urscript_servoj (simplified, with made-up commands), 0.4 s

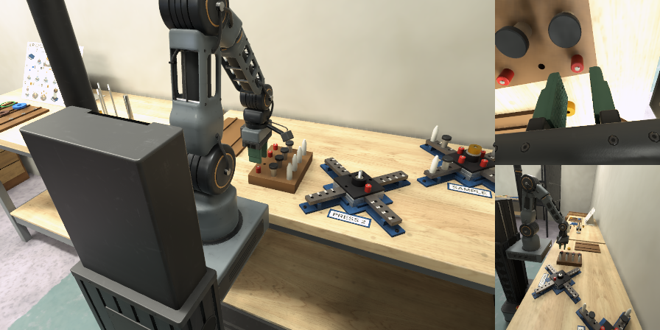R joints 1 1 143 0 37 88, 330 -4 953, -1 0 -100, -100 -1 1, 28. Torso joints 515. Base. Camera -430 -374 1465, 74 40 -54, 45 -89 -5
servoj([0.0188, 0.0196, 2.4877, 0.0057, 0.6431, 1.5401])
rq_move(180)
set_torso([0.515])
set_base([0.000, 0.000, 0.0000])

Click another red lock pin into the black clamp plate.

servoj([0.0187, 0.0869, 2.5016, 0.0073, 0.5618, 1.5389])
set_base([0.000, 0.000, 0.0002])
